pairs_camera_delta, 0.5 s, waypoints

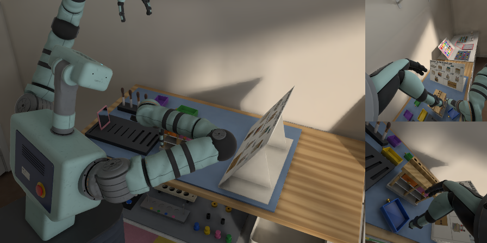R -49 57 1399, 8 80 60, 59 -52 61, 74, tips 13 -4 105, 18 82 105, 3 83 105. L -142 -325 1146, 27 92 27, -86 36 -36, 74, tips 13 4 104, 18 -82 105, 3 -83 105. Base. Camera 1799, 2 -82 -58

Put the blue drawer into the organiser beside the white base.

R: position x=-18 y=+56 z=+55 rotation rx=-8.5 ry=+15.4 rz=+9.5 grip=+1 middle middle_x=+0 middle_y=+0 middle_z=+0 | L: position x=-28 y=-97 z=-16 rotation rx=+13.2 ry=+7.5 rz=-30.2 grip=+1 thumb thumb_x=+0 thumb_y=+0 thumb_z=+0 index index_x=+0 index_y=+0 index_z=+0 middle middle_x=+0 middle_y=+0 middle_z=+0 | base forward=+0 left=+0 turn_left=+0.0
